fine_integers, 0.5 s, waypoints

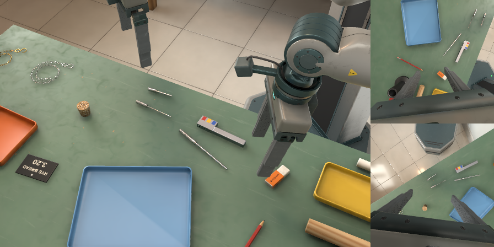R 646 49 202, 0 0 -100, 0 100 0, 128. L 520 412 174, 16 -6 -99, -39 -92 0, 80. Camera 808 775 818, -22 -58 -78, -92 39 -3
64552,4897,20215,-6,-31396,32,12800,52036,41245,17412,30377,-6198,2592,7966

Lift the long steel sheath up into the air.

64547,4900,20211,-8,-31408,15,12800,53997,34528,11138,26290,-12865,5180,5667
